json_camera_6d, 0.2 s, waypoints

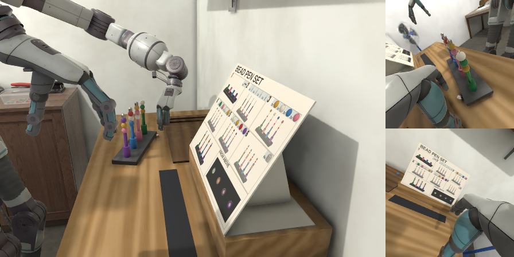R -225 -2 535, 0 93 36, 100 0 -1, 119, tips 21 -14 152, 30 130 154, 6 130 155. L -121 -10 1207, -9 92 39, 12 -38 92, 48, tips 21 -6 153, 23 -95 141, 9 -54 93. Base. Camera 482, -1 -93 -37
{"right": {"position": [-0.225, -0.002, 0.535], "rotation": [0.013, -0.365, 0.931, 1.000, 0.001, -0.013], "gripper": 0.119, "thumb": [0.021, -0.014, 0.152], "index": [0.030, 0.130, 0.154], "middle": [0.006, 0.130, 0.155]}, "left": {"position": [-0.121, -0.010, 1.207], "rotation": [-0.989, -0.132, 0.074, 0.119, -0.377, 0.918], "gripper": 0.048, "thumb": [0.021, -0.006, 0.153], "index": [0.023, -0.095, 0.141], "middle": [0.009, -0.054, 0.093]}, "base": [0.000, 0.000, 0.000]}

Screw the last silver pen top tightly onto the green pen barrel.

{"right": {"position": [-0.225, -0.002, 0.535], "rotation": [0.013, -0.364, 0.931, 1.000, 0.001, -0.013], "gripper": 0.119, "thumb": [0.021, -0.014, 0.152], "index": [0.030, 0.130, 0.154], "middle": [0.006, 0.130, 0.155]}, "left": {"position": [-0.138, 0.002, 1.203], "rotation": [-0.989, -0.128, 0.071, 0.113, -0.368, 0.923], "gripper": 0.037, "thumb": [0.022, -0.015, 0.148], "index": [0.025, -0.086, 0.135], "middle": [0.009, -0.054, 0.093]}, "base": [0.000, 0.000, 0.000]}
